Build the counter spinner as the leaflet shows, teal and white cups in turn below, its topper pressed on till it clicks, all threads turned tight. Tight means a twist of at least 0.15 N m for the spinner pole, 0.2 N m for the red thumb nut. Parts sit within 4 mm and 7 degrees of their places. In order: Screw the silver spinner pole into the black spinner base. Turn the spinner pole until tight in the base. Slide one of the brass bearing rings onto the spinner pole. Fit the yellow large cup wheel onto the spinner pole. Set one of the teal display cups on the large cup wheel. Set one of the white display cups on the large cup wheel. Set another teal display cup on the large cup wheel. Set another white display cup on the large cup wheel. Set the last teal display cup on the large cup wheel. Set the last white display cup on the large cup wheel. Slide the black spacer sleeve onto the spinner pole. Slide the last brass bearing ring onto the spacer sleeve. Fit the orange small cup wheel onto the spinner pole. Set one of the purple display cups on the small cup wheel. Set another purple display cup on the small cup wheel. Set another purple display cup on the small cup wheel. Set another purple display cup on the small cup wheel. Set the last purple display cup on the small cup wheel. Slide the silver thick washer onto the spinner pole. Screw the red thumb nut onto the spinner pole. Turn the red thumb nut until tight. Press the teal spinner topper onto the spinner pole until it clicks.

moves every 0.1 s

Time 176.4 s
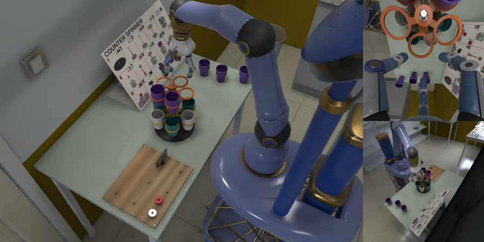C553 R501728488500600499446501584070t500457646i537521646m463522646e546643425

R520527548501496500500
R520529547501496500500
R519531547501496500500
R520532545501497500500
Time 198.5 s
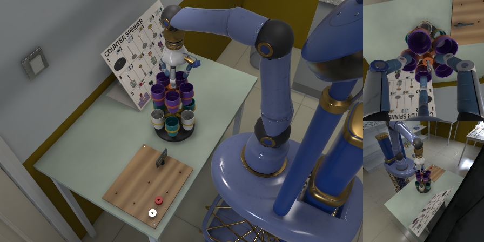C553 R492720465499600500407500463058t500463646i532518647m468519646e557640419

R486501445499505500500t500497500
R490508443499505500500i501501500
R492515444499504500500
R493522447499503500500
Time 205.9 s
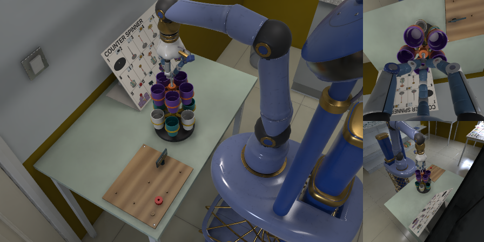C553 R490712467500600499404500472013t500486645i513506646m487507645e556640419

hold
hold
R500500500
R500501500
R498505500
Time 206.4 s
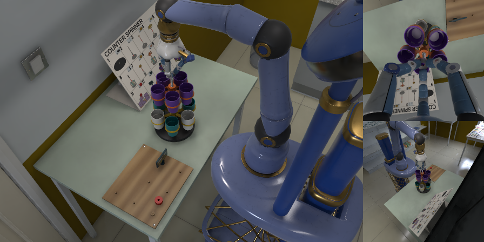C553 R490712467500600500404500472013t500486645i513506646m487507645e556640419

R497509500500499500500
R498511500
R499511500
R500509500
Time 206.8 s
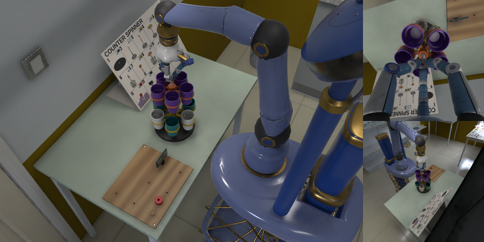C553 R490717467500600500404500471013t500486645i513506646m487507645e555640420

R500506500
R500503500
hold
hold
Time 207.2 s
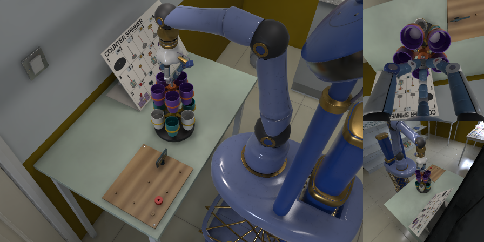C553 R489718467500600500404500471013t500486645i513506646m487507645e554641420

hold
R500509500
R500518500
R500519500
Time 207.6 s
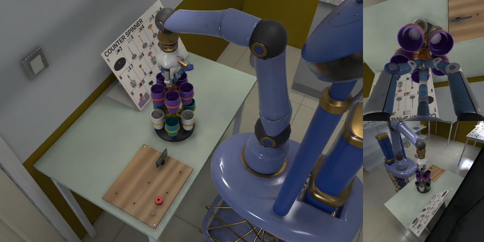C553 R489723467500600500404500471013t500486645i513506646m487507645e554641420

R500513500
R500507500
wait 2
Rm508496496
R500497500t500499499i497499498m503499498
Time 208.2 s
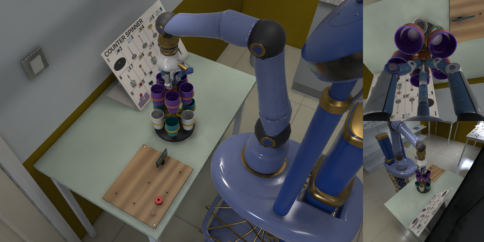C553 R489726467500600500404500471013t500486645i513506645m487507645e553641421

R500489500t500489500i508505500m493505500
R500482500t500482501i515510501m486509501
R500480496t500484502i516510502m484510502
R501483490500499500500
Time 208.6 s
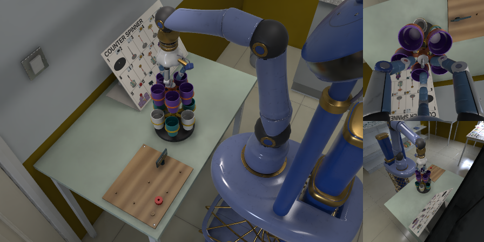C553 R489720466500600500404500471041t500470646i524514646m476514646e554641420

R501491477500496500500
R500500464500493500500m498501500
R500508454500491500500
R500513449500489500500
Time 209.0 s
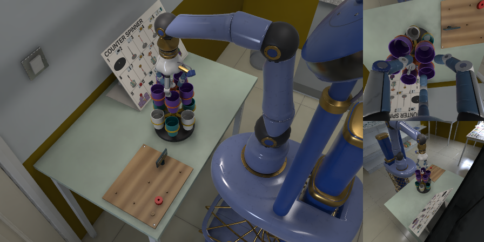C553 R489719453500600500407500463050t500467647i529516647m471517647e560639416

R499520448499487500500
R497525450499485499500
R494530453499483499500
R493533456499483500500
